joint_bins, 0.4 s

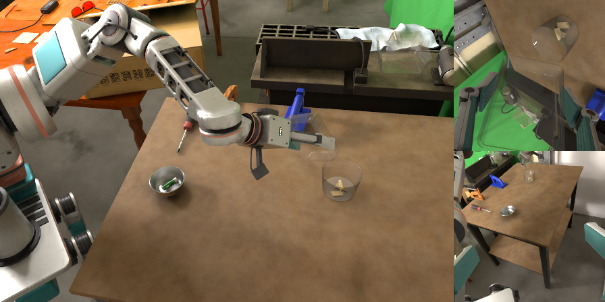R joints 104 39 -22 125 -99 101 -11, 389 -96 1274, 23 86 -45, 97 -23 5, 144. L joints -23 135 13 73 -126 83 -67, 645 788 1055, 14 79 -59, -81 -26 -53, 89. Torso joints 179. Camera 1114 321 1712, -62 33 -71, 54 84 -8

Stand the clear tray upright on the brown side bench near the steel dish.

128 128 128 128 128 128 128 255 167 90 145 149 179 147 83 150 128
